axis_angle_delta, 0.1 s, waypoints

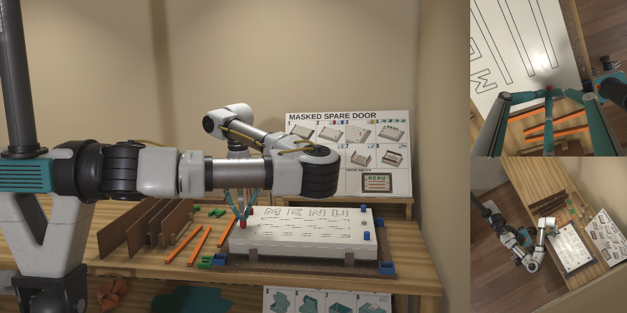R 426 -351 113, 0 0 -100, -65 76 0, 1, tips 0 -7 199, 6 3 199, -6 4 199. Base. Camera -780 -635 609, 94 23 -25, 22 -97 -6

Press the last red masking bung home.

position: 0.0 0.0 -1.0; rotation: -0.78 -0.28 0.56 0.5; gripper: 0.0; thumb: 0.0 0.0 0.0; index: -0.1 -0.1 0.0; middle: 0.1 -0.1 0.0
base: 0.0 0.0 0.0
